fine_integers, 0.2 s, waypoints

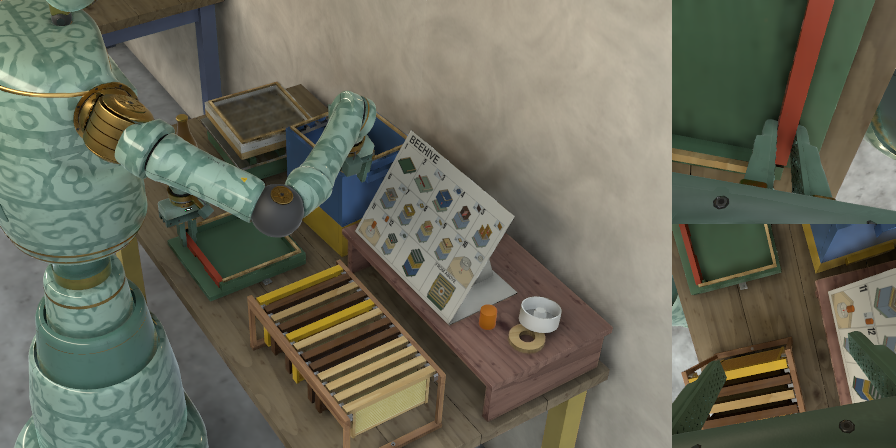R 479 -274 333, -1 26 -96, 100 -1 -1, 110. L 273 64 29, 0 0 -100, -100 0 0, 13. Base. Camera -416 -1767 1664, 40 66 -64, 86 -51 0
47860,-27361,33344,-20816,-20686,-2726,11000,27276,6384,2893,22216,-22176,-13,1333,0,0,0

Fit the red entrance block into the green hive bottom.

47849,-27349,33254,-20867,-20595,-2741,11000,27251,6344,2818,22370,-22136,11,3731,22,15,-5
